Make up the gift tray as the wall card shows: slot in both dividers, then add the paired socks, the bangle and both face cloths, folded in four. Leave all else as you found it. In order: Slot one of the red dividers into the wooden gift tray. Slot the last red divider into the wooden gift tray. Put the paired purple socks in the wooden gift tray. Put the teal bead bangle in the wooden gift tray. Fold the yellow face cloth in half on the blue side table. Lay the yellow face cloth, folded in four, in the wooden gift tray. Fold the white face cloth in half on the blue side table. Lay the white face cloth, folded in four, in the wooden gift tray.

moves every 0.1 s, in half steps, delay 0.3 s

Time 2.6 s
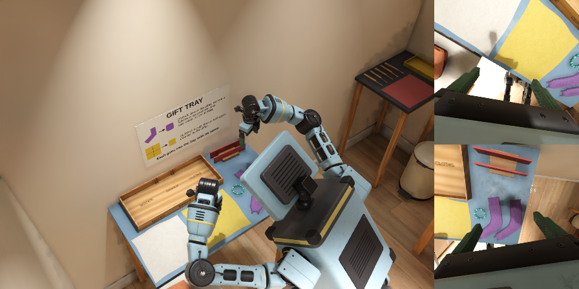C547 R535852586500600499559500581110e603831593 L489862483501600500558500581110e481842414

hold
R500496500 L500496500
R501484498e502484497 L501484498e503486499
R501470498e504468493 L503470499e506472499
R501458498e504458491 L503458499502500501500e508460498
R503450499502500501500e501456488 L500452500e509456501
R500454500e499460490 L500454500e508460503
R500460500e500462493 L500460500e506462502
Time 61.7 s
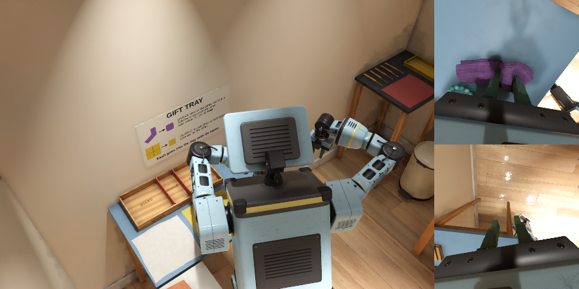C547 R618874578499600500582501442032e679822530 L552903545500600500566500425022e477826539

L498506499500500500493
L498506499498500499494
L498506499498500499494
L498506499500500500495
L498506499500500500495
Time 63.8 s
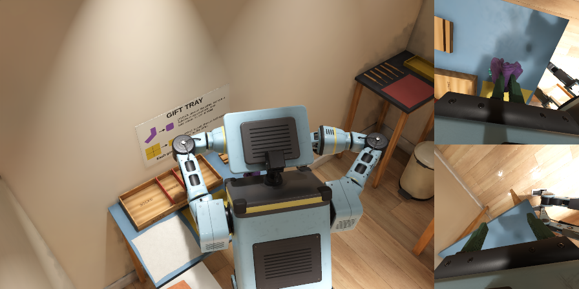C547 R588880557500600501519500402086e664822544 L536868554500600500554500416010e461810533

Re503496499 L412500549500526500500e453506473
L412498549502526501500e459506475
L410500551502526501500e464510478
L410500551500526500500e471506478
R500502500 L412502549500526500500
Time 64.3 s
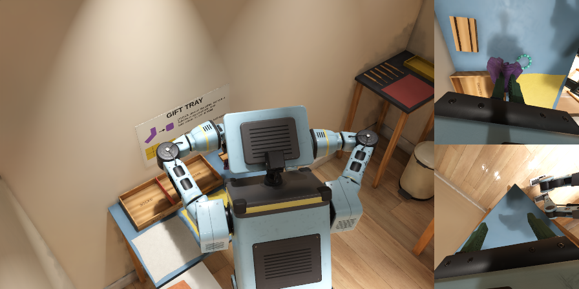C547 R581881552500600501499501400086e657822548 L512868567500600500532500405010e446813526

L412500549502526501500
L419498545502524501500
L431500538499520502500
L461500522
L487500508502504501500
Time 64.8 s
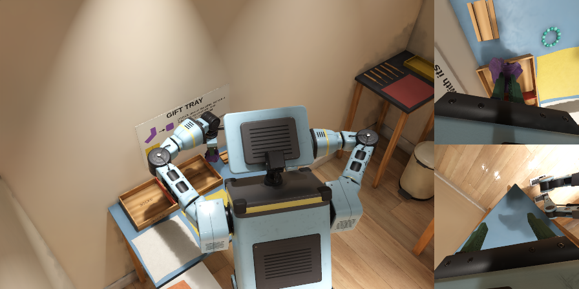C547 R581881552500600501499501400086e657821548 L488868581500600500509500400010e438816521

hold
hold
hold
hold
hold
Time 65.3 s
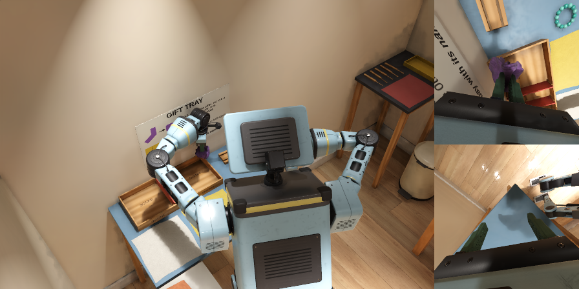C547 R581881552500600501499501400086e657821548 L478868586499600500501500400010e437817520

B500500502
B500499510
B500499523
B501498537
B501497549
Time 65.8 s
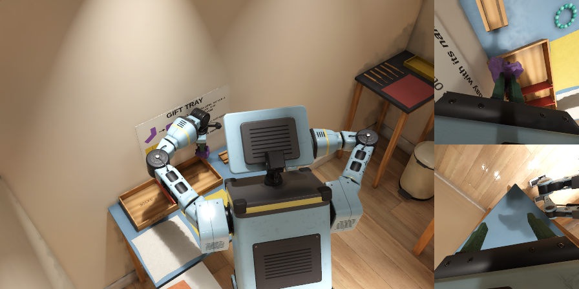C547 R581881552500600500500500400086e657821548 L478868586499600500501500400010e437817520

B501496559
B501496567
B501496573
B502496576
B502496576
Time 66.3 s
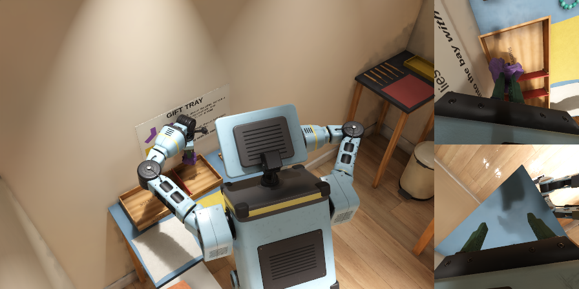C547 R566881555500600500514500401086e643821563 L460868574499600500515500401010e429817503

B501496572
B501496567
B501497560
B501497550
B501498538
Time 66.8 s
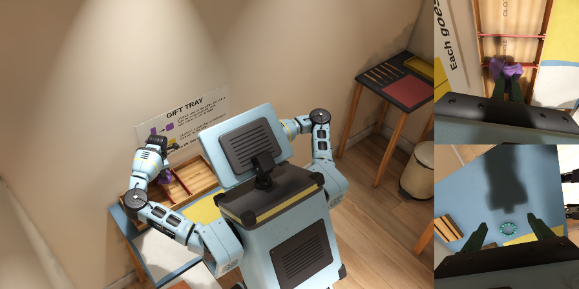C547 R539881555500600500541500409086e610821584 L431868544499600500541500409010e421817467

B500498526
B500499512
hold
hold
hold
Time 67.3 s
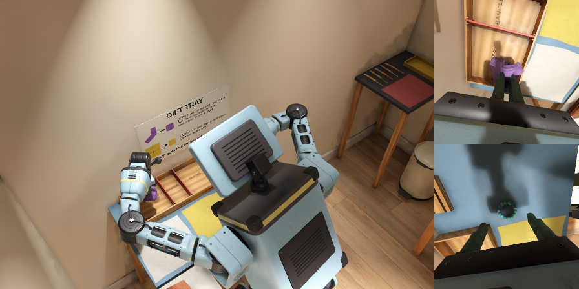C547 R522881552500600500556500417086e587821592 L418868522500600500556500417010e421817445

hold
hold
hold
hold
hold
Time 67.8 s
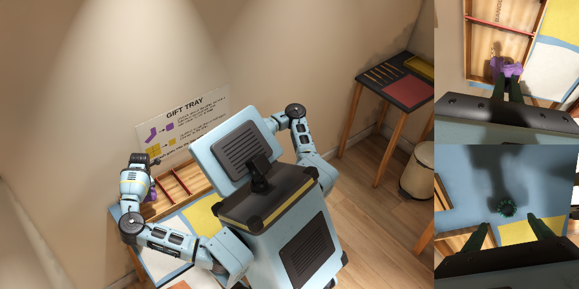C547 R522881551500600500556500417086e587821592 L418868522499600500557500418010e421817444

hold
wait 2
L503524495
L507548493500498500500
L507566493
L505570496501498498500
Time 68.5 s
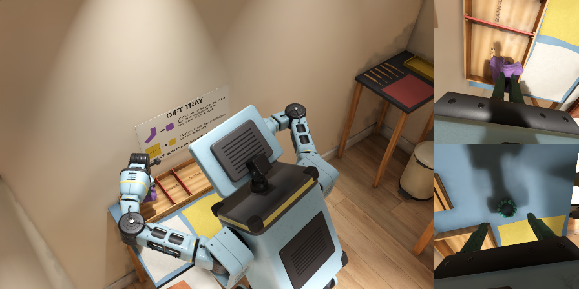C547 R522881551500600500556500417086e587821592 L418868522499600500557500418010e421817444

L498568506
L487558520503498502500e504520519
L475548537507500504500
L469540546508500506500
L468536548510500507500
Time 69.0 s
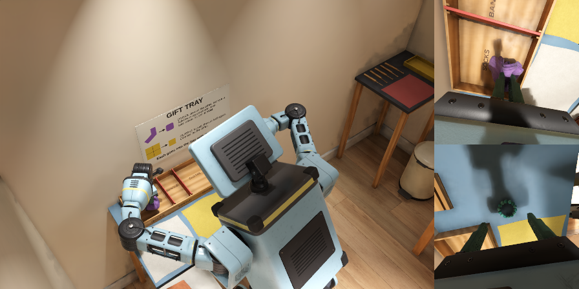C547 R522881551500600500556500417086e587821592 L419884521500600500558500418010e420825443

L469532546512498508504
L472526539512498508500
L479520532508500506518
L485510522505500503500
L490504515503500502524
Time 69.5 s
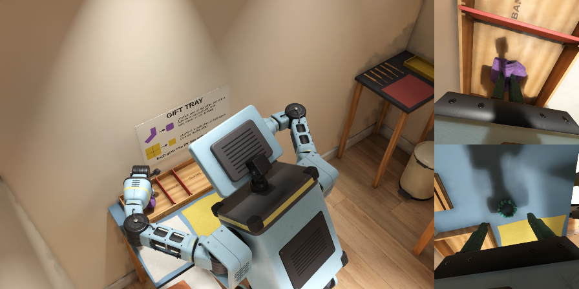C547 R522881551500600500556500417086e587821592 L412895531496600506557507418010e423830451

L492494509
L494486506
L498488503
L501496503
hold
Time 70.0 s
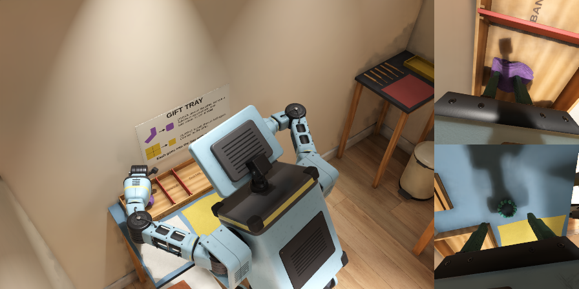C547 R522881551500600500556500417086e587821592 L408898538492599512557514419034e425832455

hold
R500520500500500500503 L501470498
R499544497500500500497 L506438492498500499504e494466494
R501566496 L519416472492500494500e492452480
R499574497 L531416454485500490506e492454473
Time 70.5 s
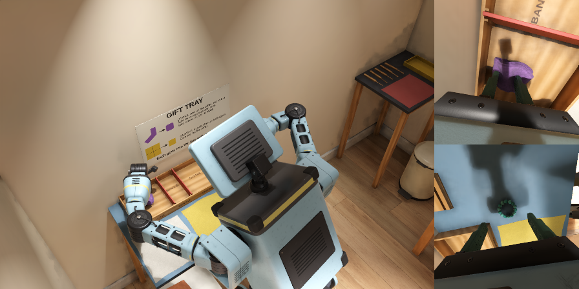C547 R522881551500600500556500417086e587821592 L407896538492599512557514419034e425832456

R499566497 L535428449485500490500e492462473
R498548499 L531446454487500491500e494468477
R500526500 L520472470490500493500e497484486
hold
hold
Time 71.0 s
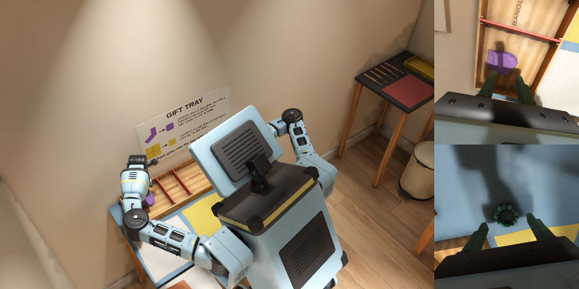C547 R522897551500600501556500417083e585830592 L413877530497600504558505419041e423821451

hold
R500500500498500499500 L500498500
hold
hold
R500516500
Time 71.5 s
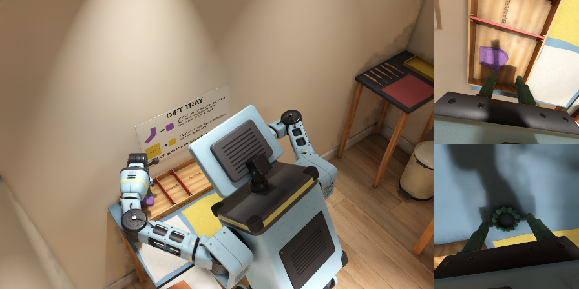C547 R522900551500600501556501417083e585831592 L415873527500600500558500418041e422819449

R500530500
R500524500
hold
hold
R500500500500500500468
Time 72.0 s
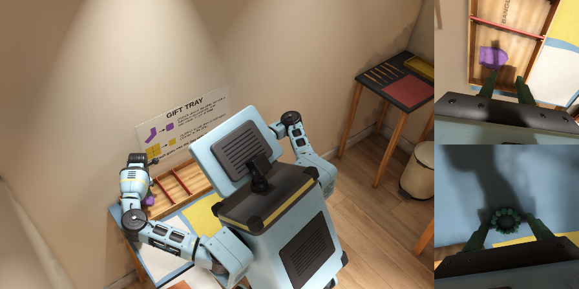C547 R522904551501600500556500417083e585833592 L415873526500600500558500418041e422819449

hold
hold
hold
hold
hold
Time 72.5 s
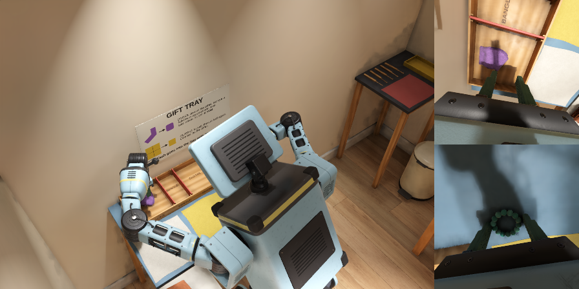C547 R522905551500600500556500417062e585834592 L415873527500600500558500418041e422819449

R500472500 L522502481
R498442499 L545504458500502500500
R489418498 L561506442
R477414499500500500500e484450499 L570506436500502500500
R449430497 L573508434
R421452495 L572508433500502500500e492494447
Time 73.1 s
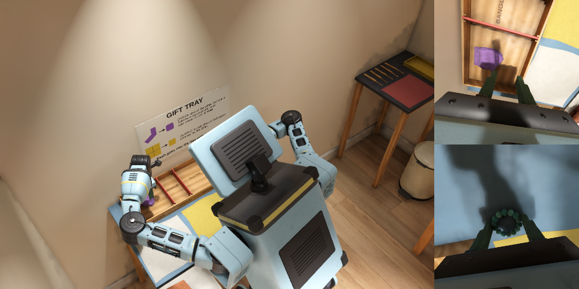C547 R522899551500600500556500417061e585831592 L420874522500600500557500418041e421819444

R404478493 L572510433
R399492492 L572506433498502499500
R397500491 L575506432
R397502491 L573506434498502499500
R397502491 L563506441e498496470
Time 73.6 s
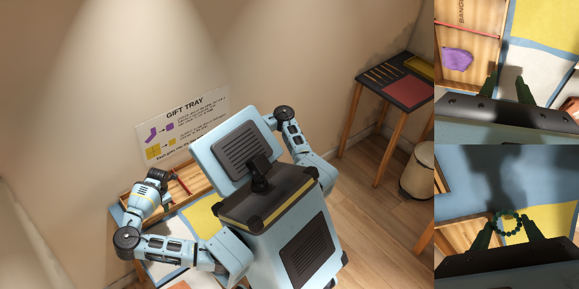C547 R506883550500600500556499417061e571822590 L439875505499600501556501417041e418819429

R396502493 L552506451
R398502494 L531504472
R398502494 L511502491
R396502493
R398504494
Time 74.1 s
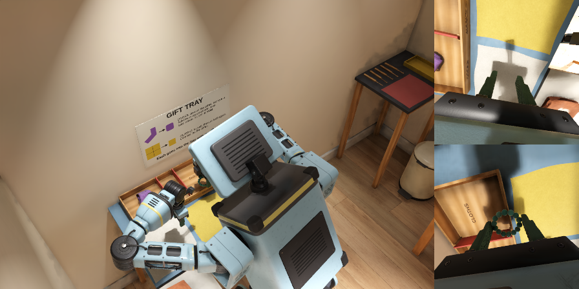C547 R478883548501600499556499417061e548824580 L456877489499600500555500417041e418819421

R407504495
R423502496
R453500498
hold
hold
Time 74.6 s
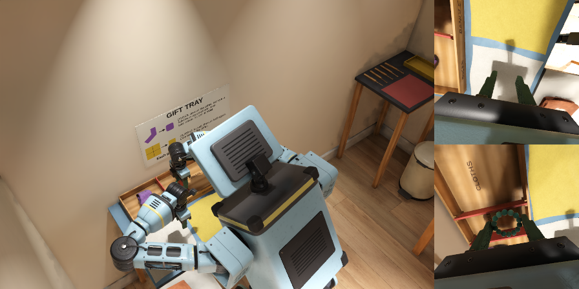C547 R452883546501600499556499417061e527826561 L458877487500600500555500417041e418820421

hold
hold
hold
R503524507
R505550511
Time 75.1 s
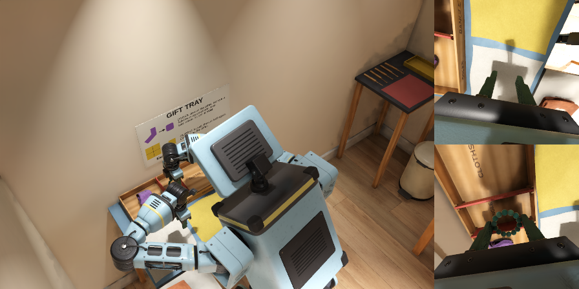C547 R446883546500600500556500417061e522826555 L458877487500600500555500416041e418820421

R503570509
R501574503
R500562500
R500544500
R500522500
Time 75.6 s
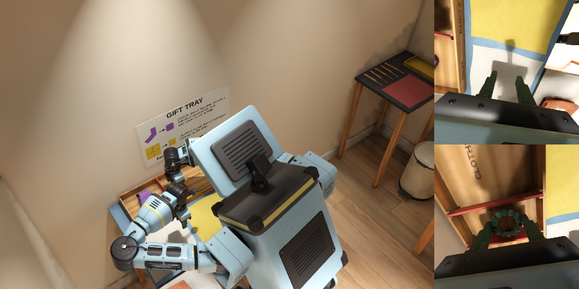C547 R447894548500600500556500417061e523831556 L458877487500600500555500417041e418820421

R500508500500500500516
hold
hold
hold
hold
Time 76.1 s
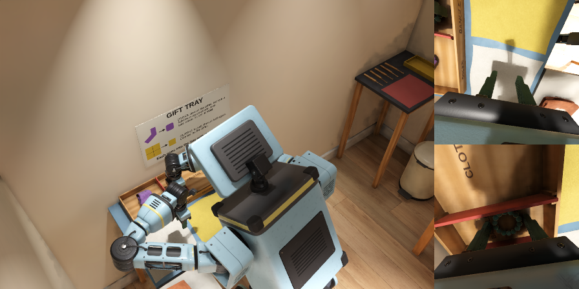C547 R447902548500600500556500417076e522836554 L458877487500600500555500417041e418820421

hold
R500470500 L515510510
R502440501 L532524524
R506414502 L547534534500502500500
R517410500500500500489 L554540538
R547430502e536452551 L550536533
R578462502500502500482 L538526526
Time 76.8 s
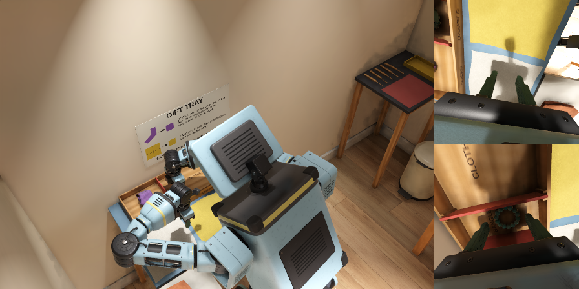C547 R447894548500600500556500417077e523833556 L462880491500600500555500416041e418821425

R599484504 L523514516
R604496503498502499489
R606504497
R604508488499502497496
R605510479
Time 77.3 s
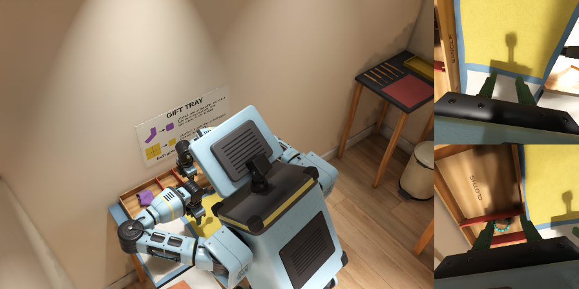C547 R464880548499600501556501417049e535823570 L472888497500600500554500416041e419825441

R604512471
R599514460498500499500
R596516454e546502521
R593518447e534500513
R588518444
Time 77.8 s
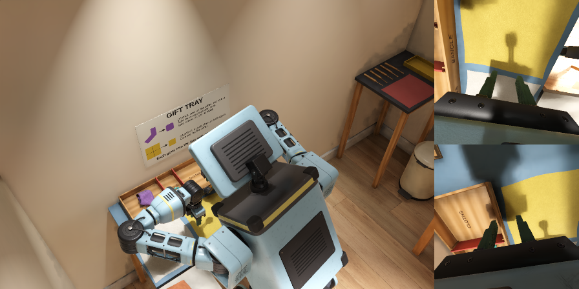C547 R492882543499600501555501416040e555822583 L472887497500600500554500416041e419825441

R578518449
R562514458
R536506471 L500500500
R512502489
hold
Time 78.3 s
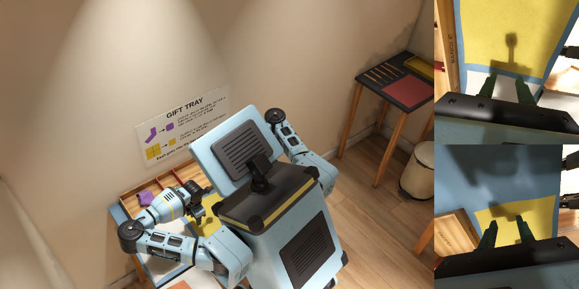C547 R514886529499600500555501416040e564824587 L472888497500600500554500416041e420825441

hold
hold
hold
R500520500 L501520498
R499542497 L503540495
R499558497e492532497 L504556493
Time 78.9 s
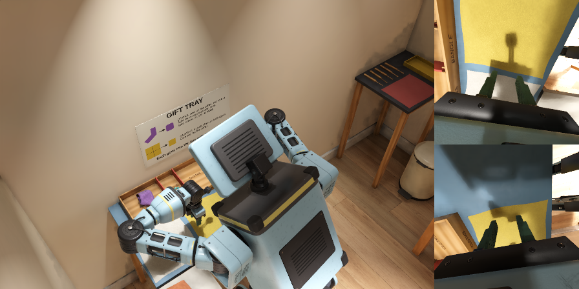C547 R517887527500600500555500416040e564824587 L472888497500600500554500416041e420825441

R499562497e494532498 L505562496e501530506
R501554498 L504556498
R500542500 L501540498
R500524500 L500524500
R500508500
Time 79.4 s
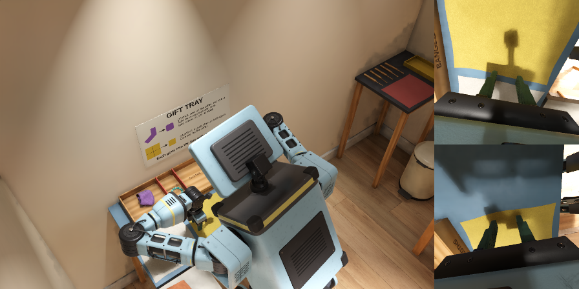C547 R517898526500600500555500416040e562831587 L473899496500600500554500416041e420831441

L500500500
hold
R500500500
R500502500 L500502500
R500506500 L500506500
R498508499 L498508499
R498508499500500500495 L498508499500500500495
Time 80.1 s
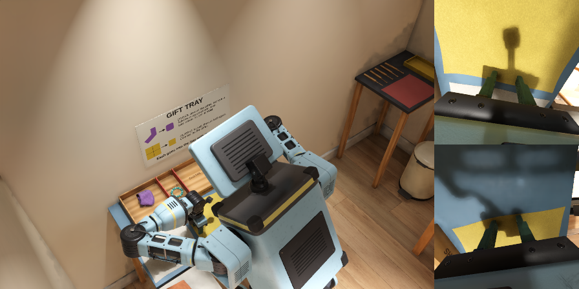C547 R517904526500600500555500416040e562835587 L473904496500600500554500416041e420834442

hold
R500508500500500500492 L500508500500498500492
L497508501
R499506502500500500490 L497508501500500500490
R499506502500500500490 L498508499500500500490
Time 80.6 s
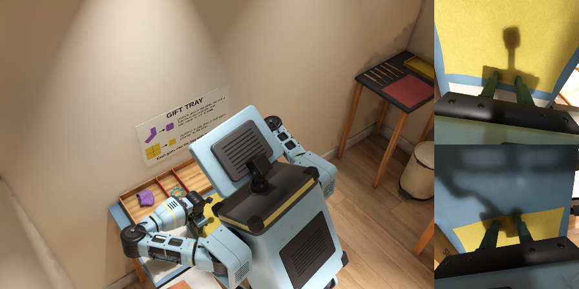C547 R517904526500600500555500416036e562835586 L473905496500600500554500416036e420834442

R501506503500500500491 L500508500500500500491
R499508502
R500508500500500500495 L498506499500500500495
R500506500500500500495 L498506499500500500495
R502506501 L500508500
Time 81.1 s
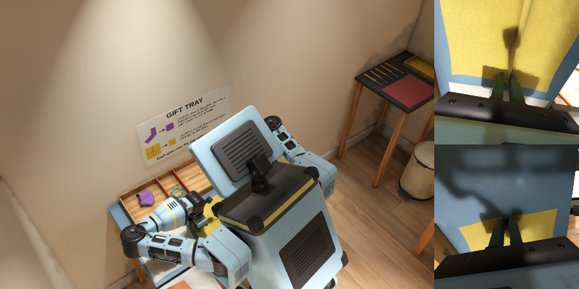C547 R517904526500600500555500416009e562835587 L473905496500600500555500416010e420834442

hold
hold
R506482494495500497500 L504484493495500497500
R512456486488500492500 L511456483489500491500
R517426475485500487500 L518426473485500487500
R525410463481500485500 L525410463480500487500
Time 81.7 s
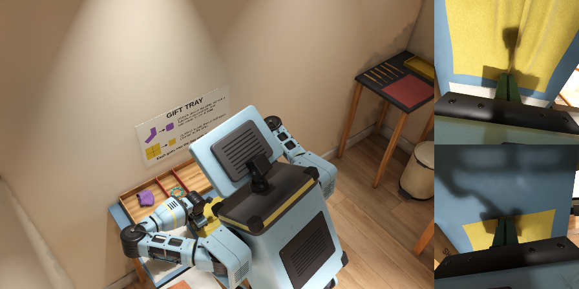C547 R517904526500600500555500416002e562835586 L473905496500600500555500416002e420834442

R531406454478500485500e500458500 L530406455478500485500
R535412449478500485500 L535412449478498485500
R536420447481498485500 L536420447479498488500e498458492
R532438452483498486500 L530436452481498489500e502468497
R516484477 L514484476e499492497
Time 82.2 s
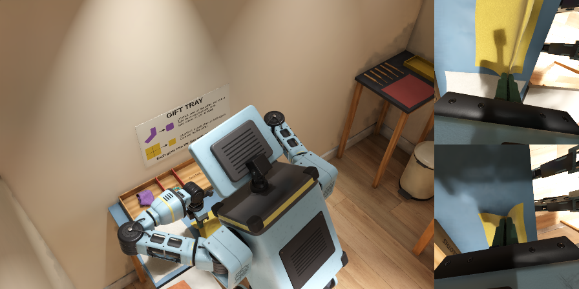C547 R522885518510598485554482418002e563827587 L478886488510598486554482418002e419826440

R494532506 L497532505497500498500
R477558530503500502500 L479556532503500502500
R469562546508500506500 L469560546507500504500
R463558555512500508500 L463558555510500507500
R458556559512500508500 L460556560512500508500
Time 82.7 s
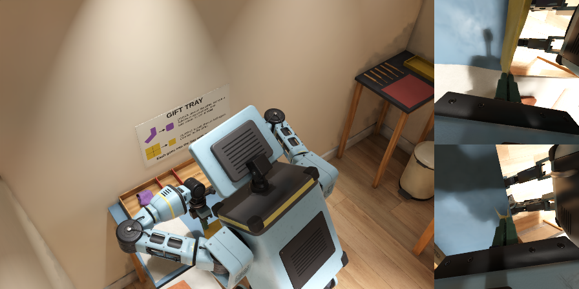C547 R527876510518595474553469421002e562825587 L484876480517595475553469421002e419821439

R456554562513500509500e509514504 L458554563513500509500e503518517
R456552562514500512500e508508503 L458554563515500510500e505514518
R456550562515500513500 L456550565517500511500
R458548563517500511500 L456546565517500511500
R461540558513500509500 L459538557515500510500
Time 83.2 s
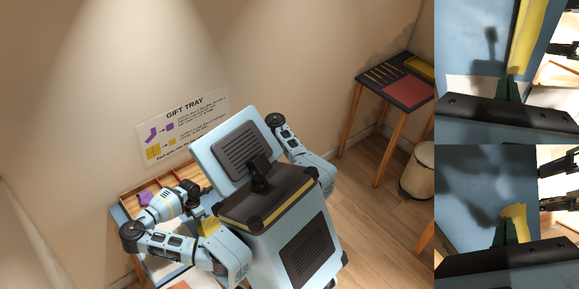C547 R517892524512598483554479419002e565831588 L474892495512598483555479419002e420829443

R464528550512500508518 L465530551513500509518
R472516539510500507500 L473518540510500507500
R478506529508500506515 L480506530508500506524
R484498523504500505500 L483496525
R485494522502500504500 L485494522503500502500
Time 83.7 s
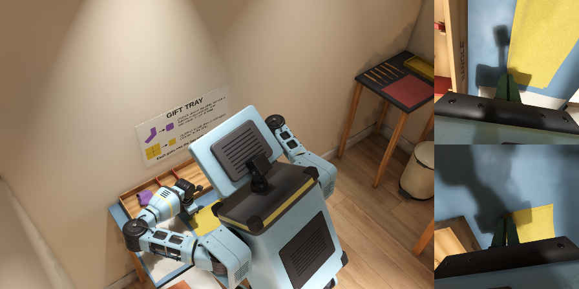C547 R507903540504600496556494417012e566834588 L463904511503600496556495417003e422834448

R491494513 L493494514
R495498504 L497498505
hold
hold
R504472501 L498474496e496480492
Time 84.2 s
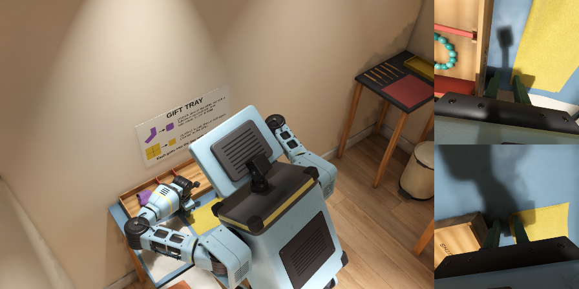C547 R503903547500600500556500417027e566834588 L459904517500600500556500417027e422834450

R508446503500498500505 L497448493500496500504e493464488
R506444499496482499500 L504446483503482499500
R504462493491464499500 L517462471503464499500
R501478491487450498500e508490503 L526476465506448499500
R500488493484440499507e506498502 L533486462507440500503
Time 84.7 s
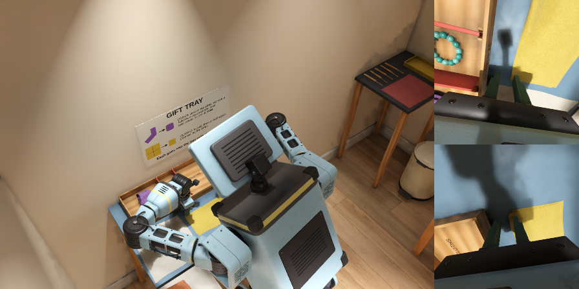C547 R503897547500600500556500417027e567831588 L458898517500600500557500418031e422830449

R500494493483438500500e500502500 L535492459507438500500
R503496492483438500503 L535494459506438499500
R503496492484436499500 L533494462506436499500
R502496494484436499500 L536494469507436500505
R502498497484438499500 L536496476507436500500e503500509
